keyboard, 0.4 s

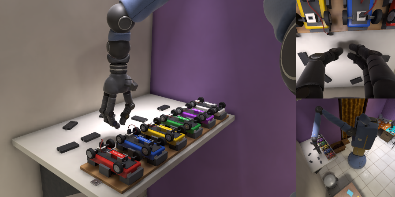R -96 362 846, 0 100 -3, -70 -2 -72, 14, tips 0 -19 177, 15 18 178, -15 17 178. Base. Camera 1231, 1 31 95, 100 -3 0

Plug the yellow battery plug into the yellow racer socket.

> a2 f4 w8 q4
